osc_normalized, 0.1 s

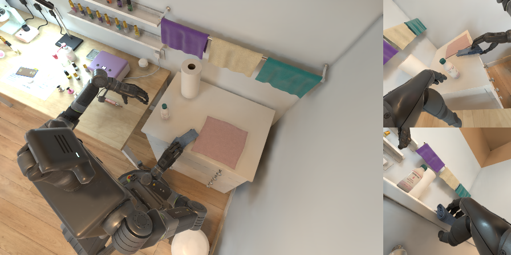R 381 -32 312, 87 5 -49, 49 3 87, 50, tips 15 19 125, 21 88 125, 4 79 126, -13 74 122, -28 76 109. L 391 280 431, 11 -14 -98, -63 75 -18, 96, tips 15 12 123, 21 -106 124, 4 -106 125, -13 -107 122, -28 -104 102. Base. Camera 148 -302 1397, 33 25 -91, 69 -73 5

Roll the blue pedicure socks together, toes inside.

[0.000, 0.000, 0.006, 0.000, 0.000, 0.000, 0.10, 0.000, 0.007, 0.000, 0.000, 0.000, 0.000, 0.000, -0.010, -0.002, 0.000, -0.008, 0.002, 0.000, -0.007, 0.000, 0.000, 0.000, 0.000, 0.000, 0.000, 0.000, -1.00, 0.000, 0.000, 0.000, 0.000, 0.000, 0.000, 0.000, 0.000, 0.000, 0.000, 0.000, 0.000, 0.000, 0.000, 0.000, 0.000, 0.000, 0.000]
